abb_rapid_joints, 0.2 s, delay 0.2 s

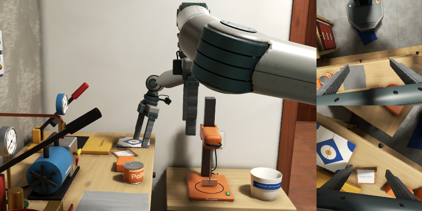R joints 89 60 -115 51 116 -58 -37, 682 -672 61, 23 9 -97, -37 93 0, 104. L joints 101 15 -80 103 103 -100 90, 522 -12 322, 0 0 -100, 0 100 0, 128. Torso joints 719. Camera 591 923 570, 1 -98 -21, -100 -2 2
T_ROB_R: MoveAbsJ [89.5,59.9,-114.8,50.6,115.6,-58.4,-37.5], vmax, fine, tool0;
T_ROB_R: g_MoveTo 103.9;
T_ROB_L: MoveAbsJ [100.9,15.2,-80.4,102.9,103.1,-99.5,89.8], vmax, fine, tool0;
T_ROB_L: g_MoveTo 128.0;
Set_torso [719.5];

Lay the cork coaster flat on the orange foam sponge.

T_ROB_R: MoveAbsJ [85.0,61.1,-105.6,46.8,129.3,-52.8,-56.1], vmax, fine, tool0;
T_ROB_R: g_MoveTo 106.6;
T_ROB_L: MoveAbsJ [100.8,15.2,-80.5,102.8,102.9,-99.5,89.7], vmax, fine, tool0;
